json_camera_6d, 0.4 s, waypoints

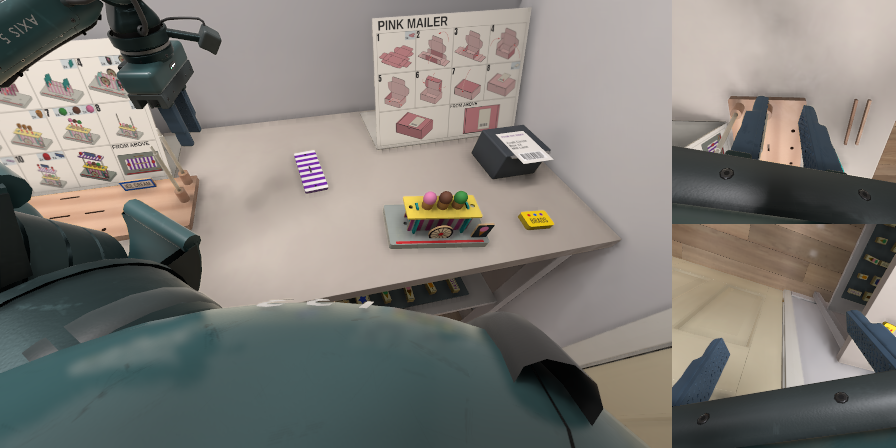R 442 71 116, 0 60 80, -67 -59 45, 110. L -254 -159 467, 1 60 80, 0 80 -60, 30. Base. Head 31 53. Camera 1278, 0 -61 -80
{"right": {"position": [0.442, 0.071, 0.116], "rotation": [-0.742, 0.533, -0.406, -0.670, -0.592, 0.448], "gripper": 0.110}, "left": {"position": [-0.254, -0.159, 0.467], "rotation": [1.000, -0.005, -0.012, -0.003, 0.796, -0.605], "gripper": 0.030}, "base": [0.000, 0.000, 0.000], "head": [0.535, 0.920]}

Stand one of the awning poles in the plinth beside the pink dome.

{"right": {"position": [0.442, 0.071, 0.116], "rotation": [-0.742, 0.534, -0.406, -0.670, -0.590, 0.449], "gripper": 0.110}, "left": {"position": [-0.340, -0.167, 0.478], "rotation": [1.000, 0.001, -0.005, -0.003, 0.796, -0.605], "gripper": 0.030}, "base": [0.000, 0.000, 0.000], "head": [0.534, 0.918]}
